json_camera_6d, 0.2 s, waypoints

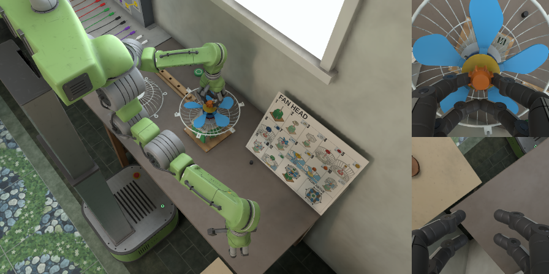R 95 335 1140, 0 53 85, -12 -84 53, 36, tips 19 -26 147, 18 26 146, -18 26 147, -18 -26 147. L 25 -152 1451, -1 54 84, -89 -39 24, 21, tips 19 19 146, 18 -18 146, -18 -6 142, -18 6 142. Base. Camera 1350, 0 -54 -84
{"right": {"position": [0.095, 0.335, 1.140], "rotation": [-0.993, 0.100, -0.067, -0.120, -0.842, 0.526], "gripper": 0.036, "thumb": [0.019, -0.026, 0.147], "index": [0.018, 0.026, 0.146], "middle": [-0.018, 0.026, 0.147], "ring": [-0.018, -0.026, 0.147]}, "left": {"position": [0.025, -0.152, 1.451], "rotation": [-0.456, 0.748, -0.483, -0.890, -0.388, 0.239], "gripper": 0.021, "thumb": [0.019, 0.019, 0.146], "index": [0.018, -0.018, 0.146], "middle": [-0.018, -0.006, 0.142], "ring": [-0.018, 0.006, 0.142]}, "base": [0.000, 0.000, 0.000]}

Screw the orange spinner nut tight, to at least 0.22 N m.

{"right": {"position": [0.095, 0.335, 1.140], "rotation": [-0.993, 0.100, -0.067, -0.120, -0.841, 0.527], "gripper": 0.036, "thumb": [0.019, -0.026, 0.147], "index": [0.018, 0.026, 0.146], "middle": [-0.018, 0.026, 0.147], "ring": [-0.018, -0.025, 0.147]}, "left": {"position": [0.031, -0.147, 1.447], "rotation": [-0.835, 0.463, -0.297, -0.550, -0.705, 0.447], "gripper": 0.007, "thumb": [0.019, 0.001, 0.139], "index": [0.018, 0.006, 0.136], "middle": [-0.018, 0.004, 0.137], "ring": [-0.018, -0.005, 0.137]}, "base": [0.000, 0.000, 0.000]}
